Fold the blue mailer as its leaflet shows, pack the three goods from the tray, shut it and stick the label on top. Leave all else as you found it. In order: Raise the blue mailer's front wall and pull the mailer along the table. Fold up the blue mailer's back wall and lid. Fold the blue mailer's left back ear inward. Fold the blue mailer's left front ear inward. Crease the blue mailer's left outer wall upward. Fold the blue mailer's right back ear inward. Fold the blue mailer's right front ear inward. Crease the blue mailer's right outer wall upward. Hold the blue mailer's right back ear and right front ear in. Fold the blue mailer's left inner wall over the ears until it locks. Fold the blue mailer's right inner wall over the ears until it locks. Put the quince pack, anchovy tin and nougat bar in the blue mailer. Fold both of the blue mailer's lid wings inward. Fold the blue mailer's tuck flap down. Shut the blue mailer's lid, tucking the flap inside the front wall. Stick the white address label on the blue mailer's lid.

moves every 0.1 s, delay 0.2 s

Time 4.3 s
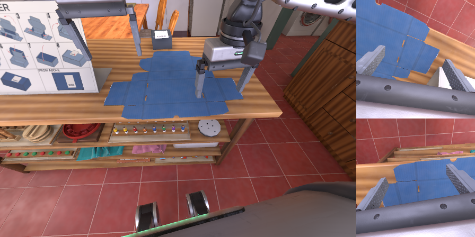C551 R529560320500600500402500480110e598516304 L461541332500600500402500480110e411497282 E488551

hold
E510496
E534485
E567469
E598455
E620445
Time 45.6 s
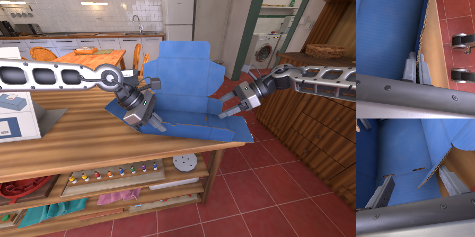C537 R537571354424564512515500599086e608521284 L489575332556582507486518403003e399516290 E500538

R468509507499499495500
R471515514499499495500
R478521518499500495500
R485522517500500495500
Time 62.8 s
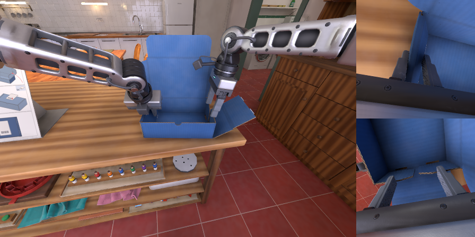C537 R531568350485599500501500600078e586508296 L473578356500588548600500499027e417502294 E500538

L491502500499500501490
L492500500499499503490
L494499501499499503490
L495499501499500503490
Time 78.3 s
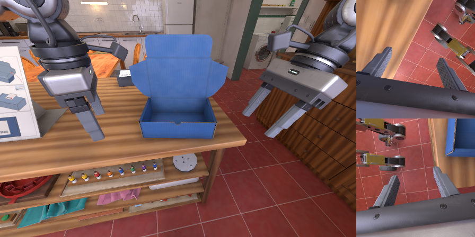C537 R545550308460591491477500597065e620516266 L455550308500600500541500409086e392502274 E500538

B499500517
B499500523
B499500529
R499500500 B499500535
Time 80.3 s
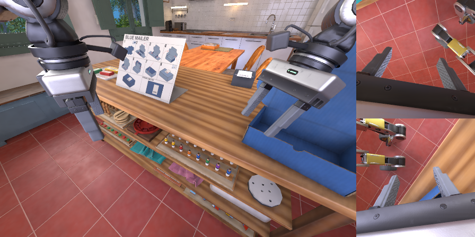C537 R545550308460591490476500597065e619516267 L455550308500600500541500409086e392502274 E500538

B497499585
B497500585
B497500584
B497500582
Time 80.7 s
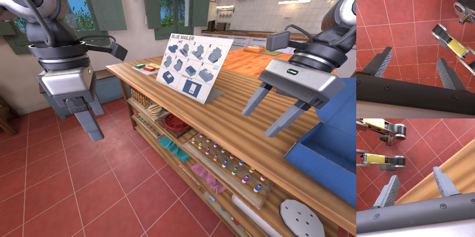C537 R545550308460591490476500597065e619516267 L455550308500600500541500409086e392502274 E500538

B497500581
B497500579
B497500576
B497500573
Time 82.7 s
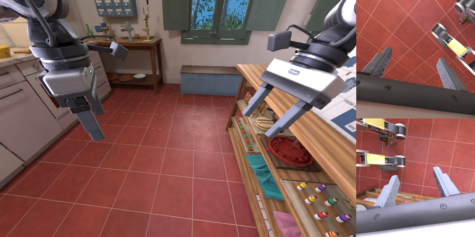C537 R545550308460591491477500597065e620516266 L455550308500600500541500409086e392502274 E500538

B509500500
B514500500
B519500500
B524500501
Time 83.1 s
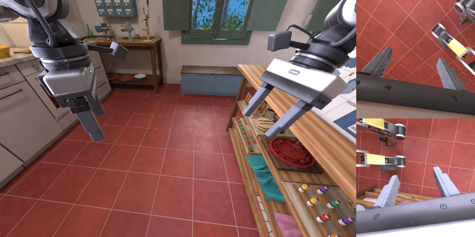C537 R545550308460591491477500597065e620516266 L455550308500600500541500409086e392502274 E500538

B528500501
B532500500
B535500500
B539500500
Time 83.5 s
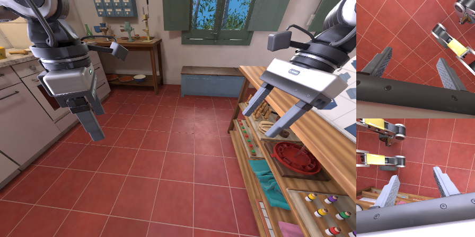C537 R545550308460591491477500597065e620516266 L455550308500600500541500409086e392502274 E500538

B543500500
B548500500
B551500501
B554500501
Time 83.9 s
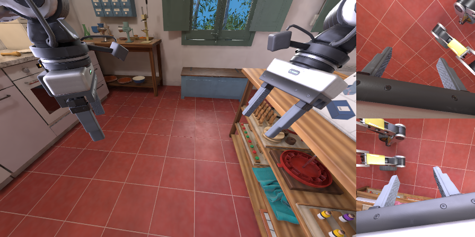C537 R545550308460591491477500597065e620516266 L455550308500600500541500409086e392502274 E500538

B557500500
B560500500
B562500501
B565500501
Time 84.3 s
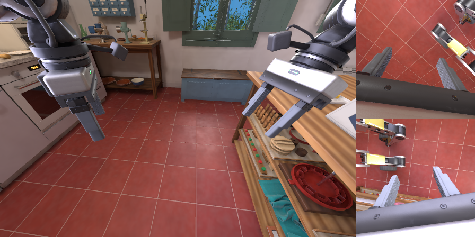C537 R545550308460591491477500597065e620516266 L455550308500600500541500409086e392502274 E500538

B567500500
B569500500
B571500501
B572500501
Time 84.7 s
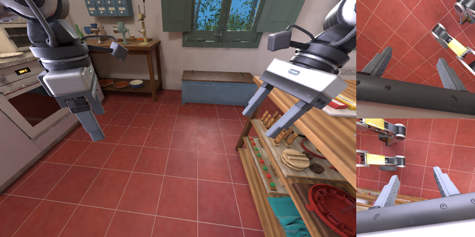C537 R545550308460591491477500597065e620516266 L455550308500600500541500409086e392502274 E500538

B573500500
B574500500
B575500501
B575500501
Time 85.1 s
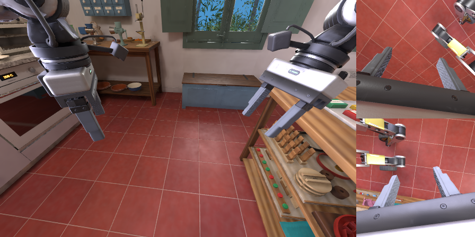C537 R545550308460591491477500597065e620516266 L455550308500600500541500409086e392502274 E500538

B575500500
B575500500
B574500501
B573500501
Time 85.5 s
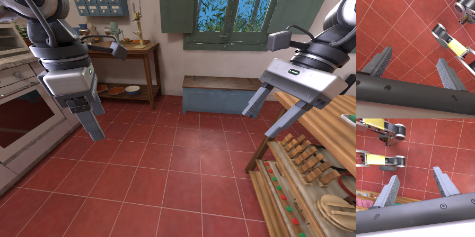C537 R545550308460591491477500597065e620516266 L455550308500600500541500409086e392502274 E500538

B572500501
B571500500
B570500500
B568501500
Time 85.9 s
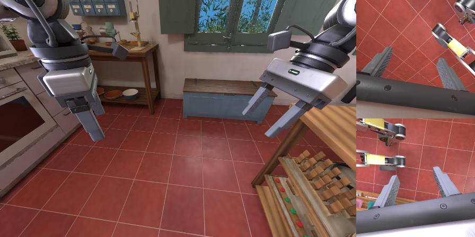C537 R545550308460591491477500597065e620516266 L455550308500600500541500409086e392502274 E500538

B565501501
B563500501
B560499501
B557500500
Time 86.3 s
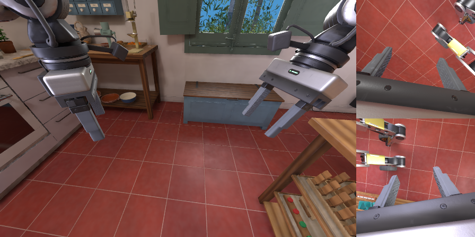C537 R545550308460591491477500597065e620516266 L455550308500600500541500409086e392502274 E500538

B554500500
B551500500
B548500500
B545500500
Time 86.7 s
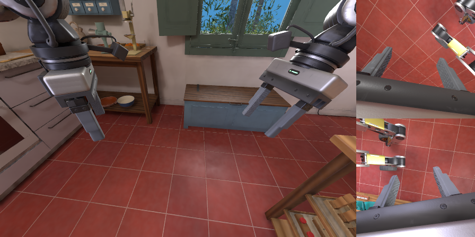C537 R545550308460591491477500597065e620516266 L455550308500600500541500409086e392502274 E500538

B541500501
B536500501
B532500500
B528500500
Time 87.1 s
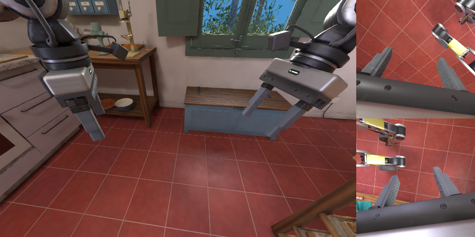C537 R545550308460591491477500597065e620516266 L455550308500600500541500409086e392502274 E500538

B524500500
B519500500
B515500500
B510500500
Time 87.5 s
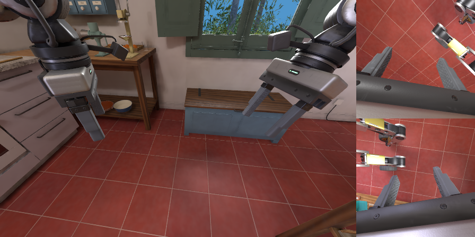C537 R545550308460591491477500597065e620516266 L455550308500600500541500409086e392502274 E500538

B506500500
hold
B502500496
B503500490
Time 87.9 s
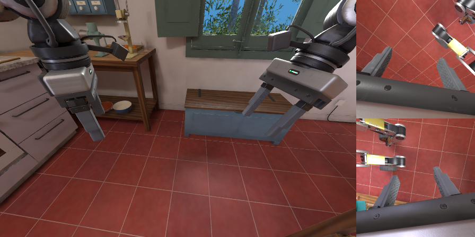C537 R545550308460591491477500597065e620516266 L455550308500600500541500409086e392502274 E500538

B506500483
B508500477
L501500501 B510500471
B512500465
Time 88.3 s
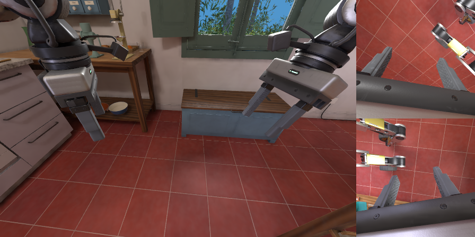C537 R545550308460591491477500597065e620516266 L455550308500600500541500409086e392502274 E500538

R501500500 B514499459
B515499454
B517499449
B518499445
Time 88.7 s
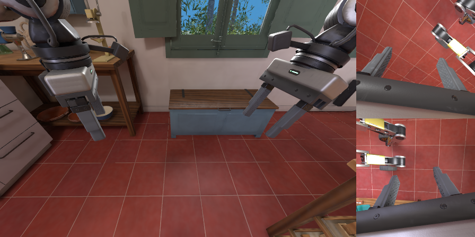C537 R545550308460591491477500597065e620516266 L455550308500600500541500409086e392502274 E500538

B520499440
B521499436
B523499432
B524498428
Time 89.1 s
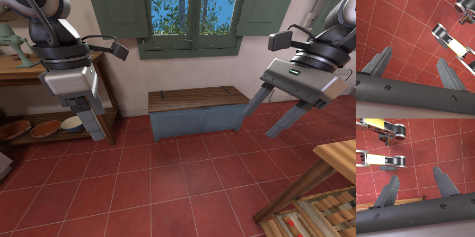C537 R546550308460591491477500597065e620516266 L455550308500600500541500409086e392502275 E500538

B525498425
L501500500 B526498422
B526498420
B527498418
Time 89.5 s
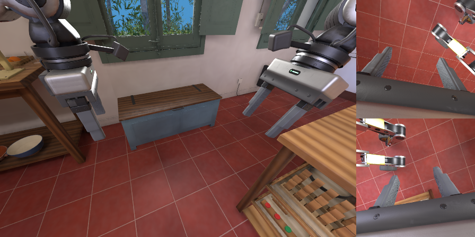C537 R546550308460591491477500597065e620516266 L456550308500600500541500409086e392501275 E500538

R501500499 B528498417
B528498416
B528498415
B528498415
